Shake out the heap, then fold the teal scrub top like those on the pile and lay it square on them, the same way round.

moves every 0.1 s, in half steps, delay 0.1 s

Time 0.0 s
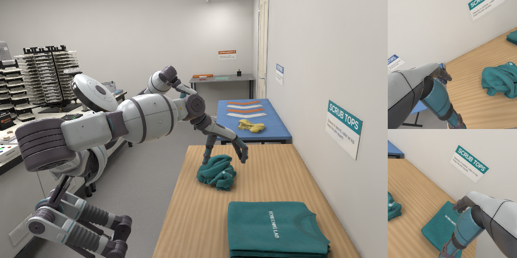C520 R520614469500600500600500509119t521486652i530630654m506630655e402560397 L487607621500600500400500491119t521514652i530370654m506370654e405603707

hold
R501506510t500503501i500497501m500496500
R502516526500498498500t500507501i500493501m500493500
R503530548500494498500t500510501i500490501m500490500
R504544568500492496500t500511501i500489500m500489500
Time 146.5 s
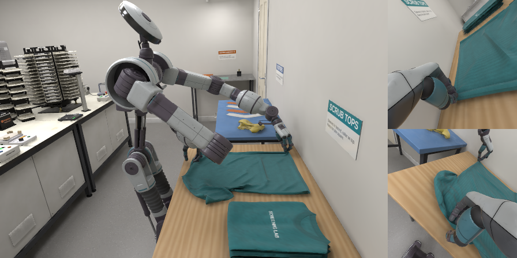C520 R483684612478597497597523510030t521533653i529582655m506583655e516620506 L636682624522597489473517595000t521449653i531439654m507437654e531588704

hold
hold
Rt500503500i500496500m500497500
Rt500505500m500496500
Ri500495500
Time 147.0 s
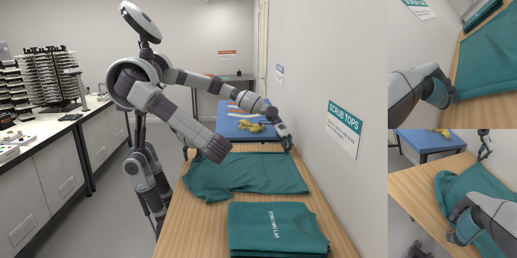C520 R483685612478597498597522510029t521533653i530582654m506582654e516620506 L636683624522597489473517595000t521449653i531439654m507437654e531588704

Rt500504500i500495500m500496501
Rt500504500i500496500m500496501
Rt500504500i500495500m500496500
Rt500504500i500495500m500495500
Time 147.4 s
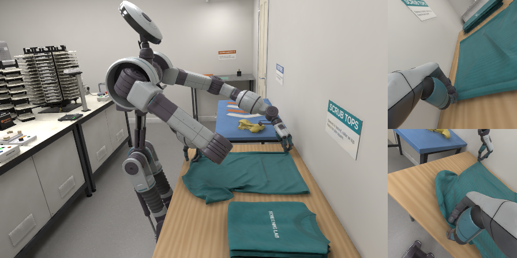C520 R482685612478597497597523510017t521538653i530575655m506577655e516620506 L636683624522597489473517595000t521449653i531439654m507437654e531588704

Rt500504500i500495500m500495500
Rt500504500i500495500m500495500
Rt500504500i500495500m500495500
Rt500504500i500495500m500495500
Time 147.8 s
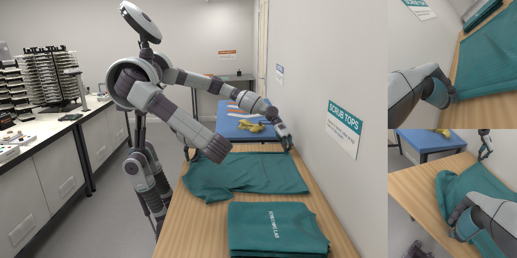C520 R482685612477597497597523510007t521543653i530570655m506571655e516620506 L636683624522597489473517595000t521449653i531439654m507437654e531588704

Rt500504500i500494500m500495500
Rt500505500i500494500m500494500
Rt500505500i500495499m500494500
Rt500506500i500496499m500495500
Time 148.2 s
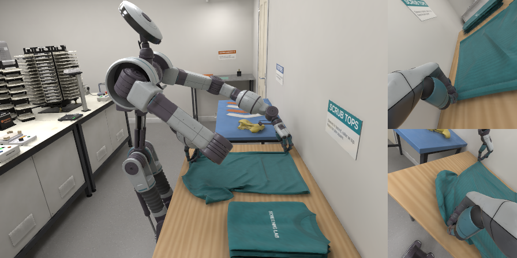C520 R482685612477597497597523510000t522547654i530565655m506566655e516620506 L636683624522597489473517595000t521449653i531439654m507437654e531588704

Rt500506499
Ri500499500
Rt502516494i499490496m501494497
Rt504528488i498480491m501490494
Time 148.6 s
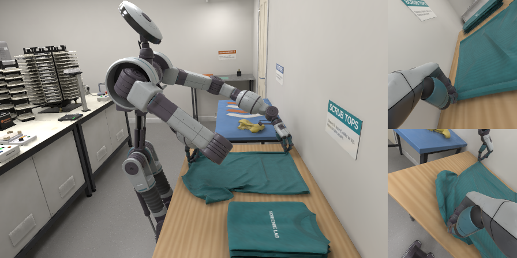C520 R482685612477597497597523510000t521549654i530563655m506562655e516620506 L636683624522597489473517595000t521449653i531439654m507437654e531588704

Rt505537482i498474487m501488492
Rt506535483m501490494
Ri496475488
R500502500
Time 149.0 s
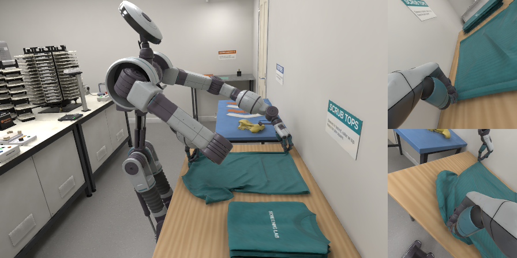C520 R482685612477597497597523510000t519554652i531562655m505558653e516620506 L636683624522597489473517595000t521449653i531439654m507437654e531588704

hold
R500502500
hold
R500502500
hold
R500502500
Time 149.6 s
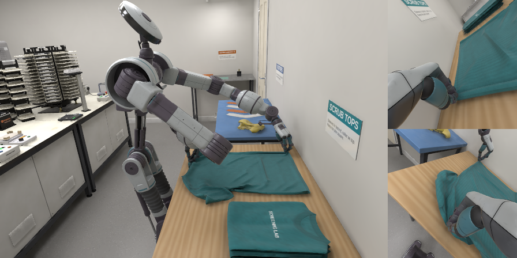C520 R482685612477597497597523510000t521553653i531562655m508559654e516620506 L636683624522597489473517595000t521449653i531439654m507437654e531588704

R500502500
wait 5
R496496500e506498504
R494488502e506496506
R490480501e505498508
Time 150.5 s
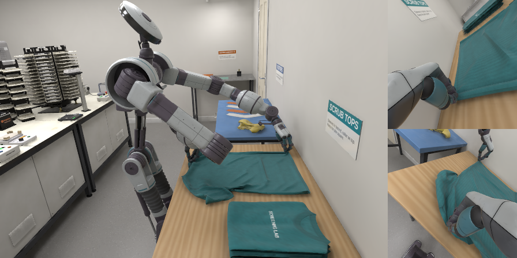C520 R482685612477597497597523510000t521553653i531562655m509559654e516620506 L636683624522597489473517595000t521449653i531439654m507437654e531588704

R488474501e503500510
R478484501e499508512
R472496502e493514514
R470506502e491516513
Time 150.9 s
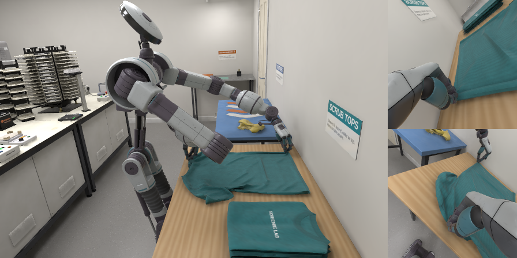C520 R479681612477597498597523510000t521553653i531562655m509559654e517620508 L636683624522597489473517595000t521449653i531439654m507437654e531588704

R474510502e489514511
R482514501e492512507
R492516499t500499501i499502500m497505501
Rt500498500i499503500m497506501
